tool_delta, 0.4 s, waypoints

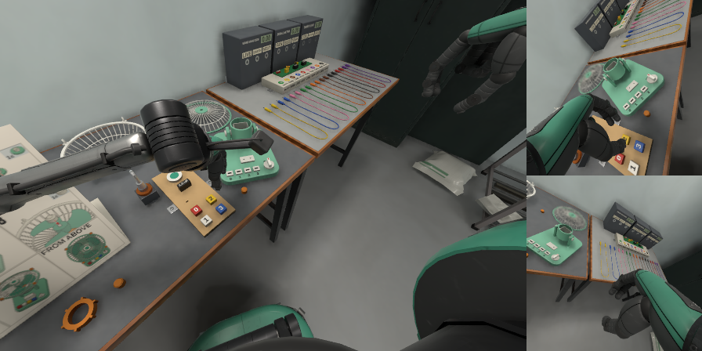R 317 141 306, 0 100 1, -31 0 95, 39, tips 15 20 124, 24 74 126, 6 74 125, -10 40 66, -21 39 60. L -86 333 276, 1 100 0, 8 0 -100, 30, tips 15 -24 125, 24 -69 125, 7 -69 125, -10 -40 66, -22 -39 60. Base. Camera 468, 3 76 65, 100 -5 0

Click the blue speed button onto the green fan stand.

R500500500500500500492t501506500i500496500m500495499r500500499l500501499 L481520516500499466499t500500499m500500500r500500500l500500499
